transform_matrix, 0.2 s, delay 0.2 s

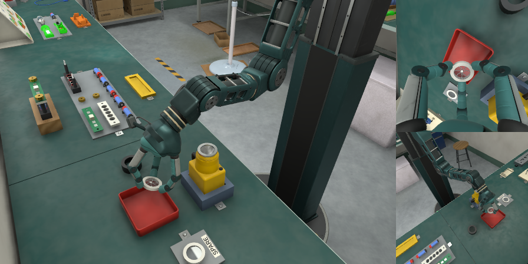R 592 120 90, 33 8 -94, -94 1 -33, 43, tips 0 -29 152, 26 15 152, -26 15 152. Base. Camera 745 609 636, -39 -68 -62, -87 49 1
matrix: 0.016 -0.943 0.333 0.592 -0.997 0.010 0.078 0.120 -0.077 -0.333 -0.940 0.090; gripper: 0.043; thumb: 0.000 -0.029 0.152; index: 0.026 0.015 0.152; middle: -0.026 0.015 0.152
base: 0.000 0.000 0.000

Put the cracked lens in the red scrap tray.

matrix: 0.004 -0.998 0.055 0.601 -1.000 -0.003 0.012 0.121 -0.012 -0.055 -0.998 0.054; gripper: 0.028; thumb: 0.000 -0.019 0.148; index: 0.013 0.008 0.147; middle: -0.013 0.007 0.146
